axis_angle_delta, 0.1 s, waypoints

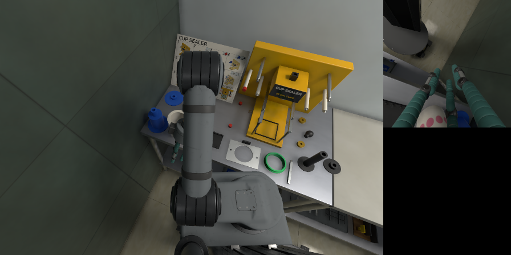R 280 232 97, -29 31 -90, -73 54 42, 36. Base. Head -1 60. Camera 6 168 839, 50 -1 -87, -2 -100 0

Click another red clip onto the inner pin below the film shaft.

position: 1.2 -2.2 -1.2; rotation: -0.43 -0.52 0.74 9.5
base: 0.0 0.0 0.0
